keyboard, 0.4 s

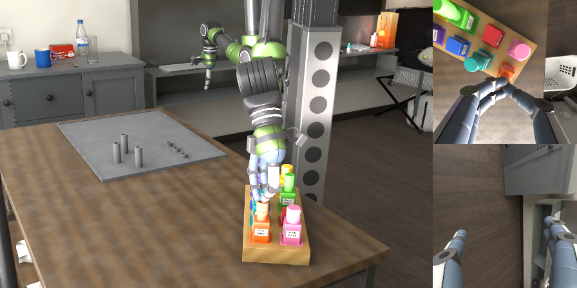R -66 496 2178, -33 77 54, -40 -63 66, 126, tips 0 -75 146, 12 74 147, -12 74 147. L 103 437 850, -2 100 5, 31 6 -95, 0, tips 0 5 143, 12 -4 145, -12 -4 145. Base. Camera 574, 1 36 93, 100 -2 0

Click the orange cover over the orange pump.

L> d1 f9 w2 thumb 0 -37 -29 index 0 31 -20 middle 0 31 -20
